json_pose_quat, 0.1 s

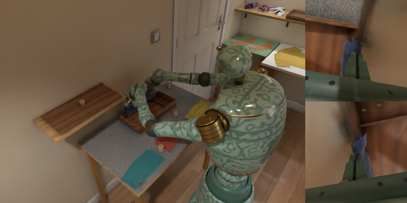R 704 -40 139, 50 0 -87, -87 0 -50, 3. L 706 150 133, 49 0 -87, 87 -1 49, 3. Base. Camera -202 892 1106, 53 -57 -63, -75 -67 -3
{"right": {"position": [0.704, -0.040, 0.139], "rotation": [0.181, -0.681, 0.685, -0.183], "gripper": 0.003}, "left": {"position": [0.706, 0.150, 0.133], "rotation": [0.178, 0.687, 0.682, 0.177], "gripper": 0.003}, "base": [0.000, 0.000, 0.000]}

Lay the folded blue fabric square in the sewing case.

{"right": {"position": [0.707, -0.040, 0.127], "rotation": [0.183, -0.681, 0.685, -0.184], "gripper": 0.004}, "left": {"position": [0.709, 0.149, 0.121], "rotation": [0.178, 0.687, 0.682, 0.176]}}
